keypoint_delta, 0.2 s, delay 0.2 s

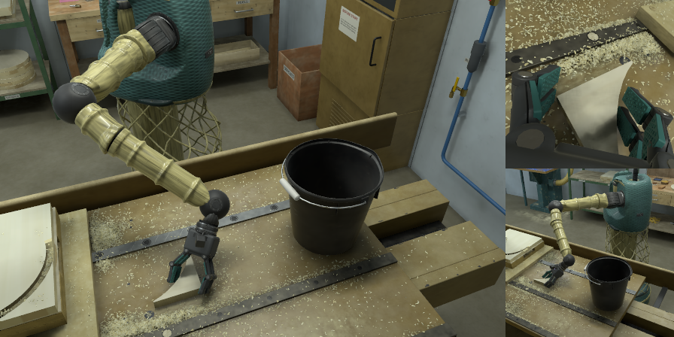R -178 1022 755, -30 64 -70, -92 0 40, 86. Camera 1052, 0 63 78, 100 0 0

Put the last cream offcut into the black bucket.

R501500501483501507517500492
